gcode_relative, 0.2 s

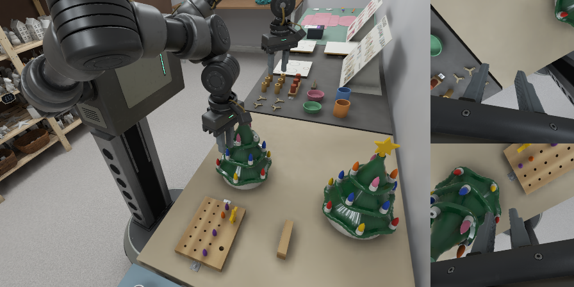R 452 -70 1025, 0 0 -100, -22 -98 0, 21. L 458 301 1098, 0 0 -100, -66 -75 0, 40. Base. Camera 723 -514 1460, -44 64 -63, 86 51 -8

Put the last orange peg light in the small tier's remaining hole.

T1 G91 G1 X10.6 Y-27.4 Z-33.6 A0.1 B0.1 C-3.9 S21.3
